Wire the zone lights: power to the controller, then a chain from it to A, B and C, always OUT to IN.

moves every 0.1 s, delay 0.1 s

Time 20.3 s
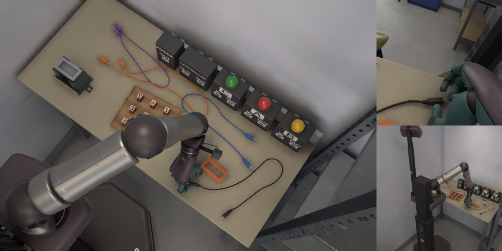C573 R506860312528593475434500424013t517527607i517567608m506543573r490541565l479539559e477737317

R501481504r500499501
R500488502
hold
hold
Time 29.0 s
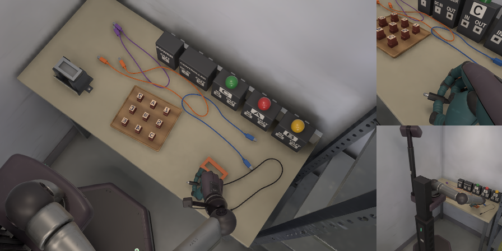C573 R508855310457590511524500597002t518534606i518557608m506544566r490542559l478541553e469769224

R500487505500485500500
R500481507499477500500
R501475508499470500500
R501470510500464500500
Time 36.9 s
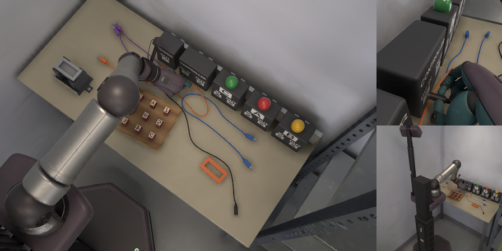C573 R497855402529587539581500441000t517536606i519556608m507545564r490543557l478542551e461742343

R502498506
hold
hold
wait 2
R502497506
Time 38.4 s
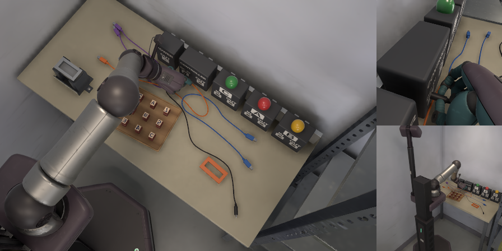C573 R498855404529587539580500440000t516537605i518557609m507545563r490543556l478542551e461743344

R501498503
R501499500
R500499498
R499499497
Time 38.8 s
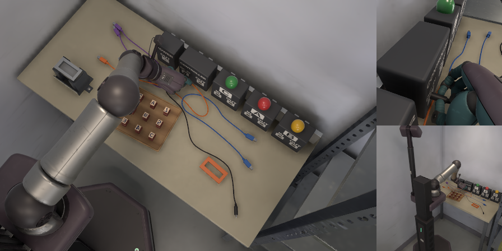C573 R498855404529587540581500441000t516537605i518557609m507545563r490543556l478542551e461743344

hold
R500499499
R501499501t503517490i504482488
Rt500506497i501493497
Rt500499500i500501500
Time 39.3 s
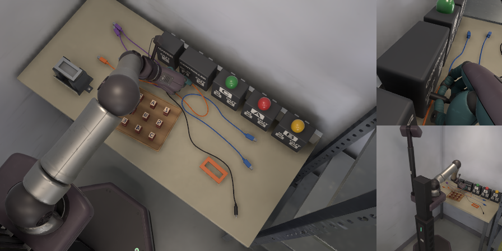C573 R498855404529587540581500441000t517536606i518557609m507545563r490543556l478542551e461742344

Rt500497500i500503500
Rt500495502i499505500
Rt500489501i498512499m500499505r500498503l501498502
Ri499510499m500499506r500497504l500499503
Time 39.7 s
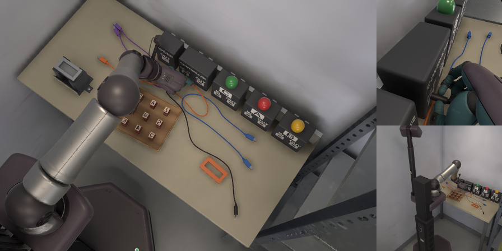C573 R498855404529587540581500441004t516533606i518560609m507545563r490543556l478542551e461742344

Rt501496499i500505499m500500506r500499505l501498506
Rm500500506r500499503l500499505
Rm500500506r500500502l500499502
Rt500501500i500499500r500500502l500500502
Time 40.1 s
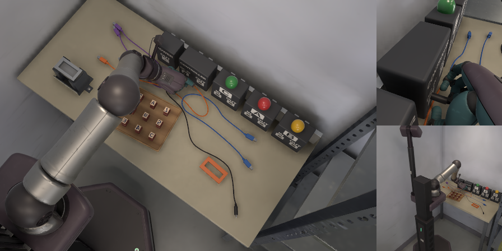C573 R498855404529587540581500441016t517525606i517569608m507544570r490541561l479540556e461742344

Rr500500502
R500499498r500500502
R499497497r500500502l501500501
R497494494r500500502
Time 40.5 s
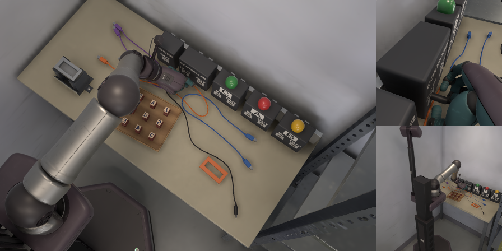C573 R498855404529587540581500441015t517526606i517568608m507544574r490541564l478539558e461742344

R494487490r500500502l500500501
R491480484501501500500
R489476476502505499500
R489476467503509498500e498476486
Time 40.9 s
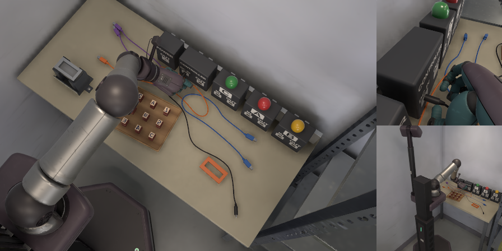C573 R496851401529587540581500441014t517526606i517568608m507544574r490541566l478539559e461739342

R492482457505517496500e499482488
R496489449506523493500
R500496442507530491500
R503502438507533489500
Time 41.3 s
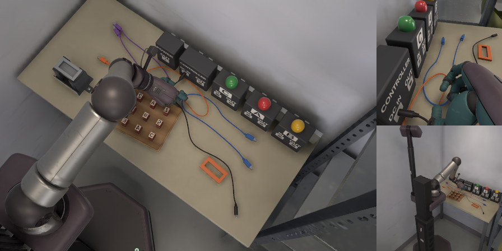C573 R494845387541583538568500427014t517526606i517568608m507544574r490541566l478539559e460732338

R506505437507536489500
R508506437505537489500
R512506438504537490500
R515506440502538492500
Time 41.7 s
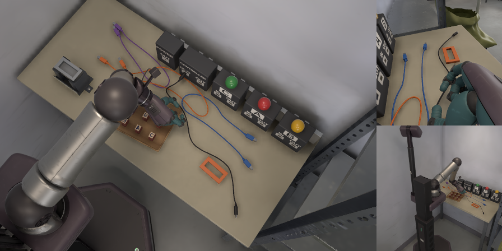C573 R497846367563574523534500406014t517526606i517568608m507544574r490541566l478539559e461734338

R518506441501538494500
R521506442500539495500
R522506442499539497500
R525506443499539498500
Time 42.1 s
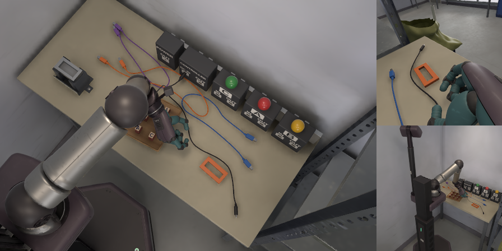C573 R504848347572569495492500400014t517526606i517568608m507544574r490541566l478539559e466738335

R527506445500539500500
R530506446501538502500
R531506447502538503500
R533506448503538504500
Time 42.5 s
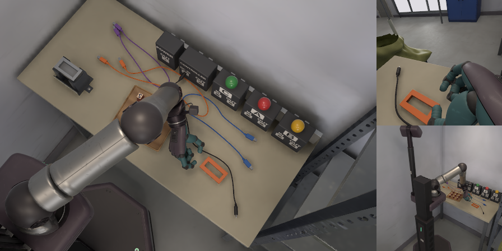C573 R512851328563569465451500413014t517526606i517568608m507544574r490541566l478539559e475744327

R535506450505538505500
R537505452507537506500
R539505455511536507500
R541505458514534508500
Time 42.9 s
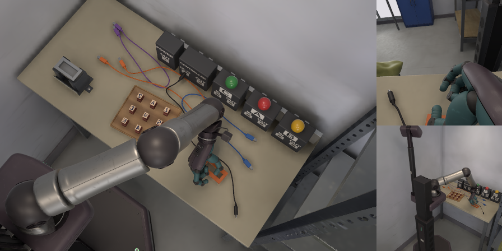C573 R523853311539575446419500441014t517526606i517568608m507544574r490541566l478539559e484751315

R542505460516533507500
R543505463517532506500
R539504466517529504500
R534503470515526502500
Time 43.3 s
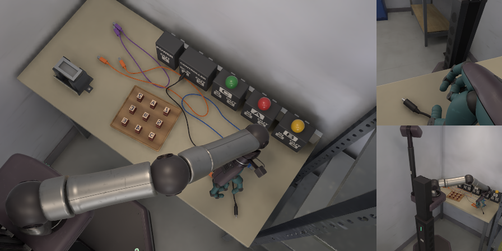C573 R536855299512586451403500475014t517526606i517568608m507544574r490541566l478539559e490764301

R525502476512520501500
R517501483508514500500
R509500490505508499500
hold
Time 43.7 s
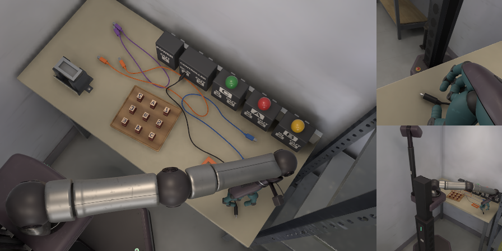C573 R544856292501592461400500497014t517526606i517568608m507544574r490541566l478539559e491781296

hold
hold
hold
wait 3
R497498501
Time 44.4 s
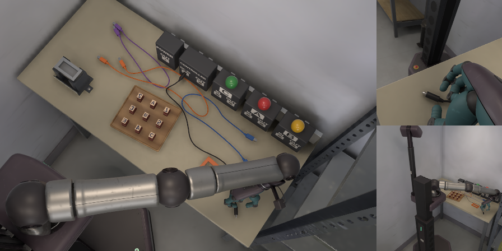C573 R545856292501593462400500499014t517526606i517568608m507544574r490541566l478539559e490785296

hold
hold
hold
hold
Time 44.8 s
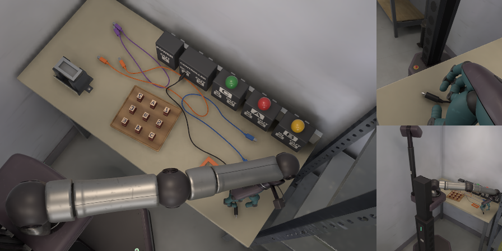C573 R545856292501593462400501499014t517526606i517568608m507544574r490541566l478539559e491783296

R496503499499501500500
R493507498497501501500
R490514496496501501500
R489518496495501500500
R490520496496501500500
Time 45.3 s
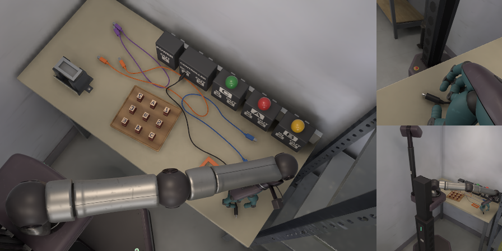C573 R543858291500592460400500500014t517526606i517568608m507544574r490541566l478539559e491784296

R492519497497501500500
R495515498
R497510499
hold
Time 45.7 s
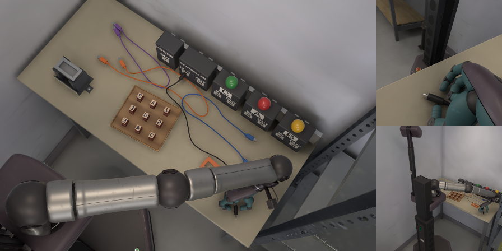C573 R541865290499590456400500501014t517526606i517568608m507544574r490541566l478539559e490788296

hold
hold
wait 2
Rt500504500i500495500
R498500499
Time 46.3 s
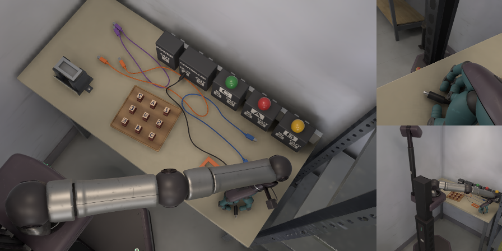C573 R541866290499590456400500501014t517527606i517568608m507544574r490541566l478539559e490790297

Ri500495500
Rt500503500i501495500
Ri501495500
Ri501495500
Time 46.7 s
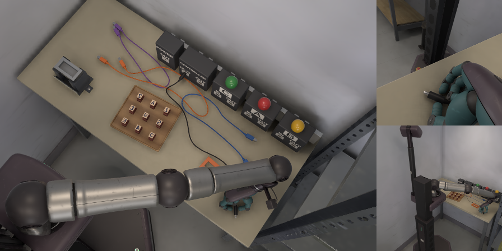C573 R541866290499590456400500501007t518531606i518562608m507544574r490541566l478539559e490790296

Rt499503500i500495500
Ri500496501
Rt500500501i500499500
Rt500503499i500497498m500500499r500500499l501500499
